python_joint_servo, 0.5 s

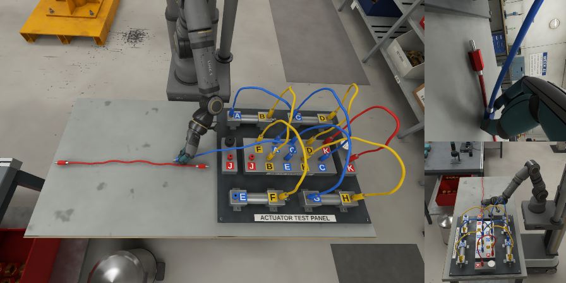R joints -14 16 4 128 -105 45 100, 503 -3 835, 21 -58 -79, 97 -1 26, 4, tips 12 27 105, 13 51 106, 6 36 63. Torso joints 430. Base. Camera 753 80 1482, -45 4 -89, -2 100 5
arm.servo_j([-0.242, 0.276, 0.070, 2.232, -1.834, 0.784, 1.741])
arm.gripper.move(0.004)
arm.move_thumb(0.012, 0.027, 0.105)
arm.move_index(0.013, 0.051, 0.106)
arm.move_middle(0.006, 0.036, 0.063)
torso.move(0.430)
base.move(0.000, 0.000, 0.000)

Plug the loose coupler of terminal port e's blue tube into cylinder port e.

arm.servo_j([-0.240, 0.264, 0.070, 2.234, -1.824, 0.779, 1.727])
arm.gripper.move(0.000)
arm.move_thumb(0.014, 0.044, 0.098)
arm.move_index(0.016, 0.035, 0.099)
arm.move_middle(0.006, 0.037, 0.058)
